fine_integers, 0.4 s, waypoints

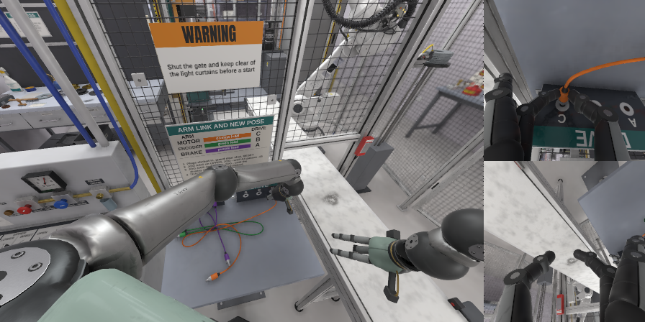R 451 -251 1084, 34 0 -94, 0 100 0, 29, tips 0 -24 145, 23 98 133, 0 22 147, -23 98 133. L 681 65 919, 36 26 -90, -58 82 1, 9, tips 0 14 144, 23 -85 142, 0 -13 146, -23 -87 142. Base. Head 21 42. Camera 134 28 1640, 69 27 -67, 37 -93 0
45061,-25066,108445,-43,27934,8,2858,0,-2399,14496,2303,9793,13324,0,2230,14653,-2303,9793,13324,68130,6460,91912,-8153,25765,1995,921,0,1426,14399,2303,-8508,14234,0,-1265,14590,-2303,-8661,14151,0,0,0,3737,7333

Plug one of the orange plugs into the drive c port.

45053,-25063,108452,-45,27935,-1,2844,0,-2379,14489,2303,10258,12870,0,2216,14689,-2303,10258,12870,68885,7121,91971,-8168,25729,2013,0,0,-1218,12938,2303,-8500,14240,0,2731,12000,-2303,-8654,14157,5,1,-1,3708,7320
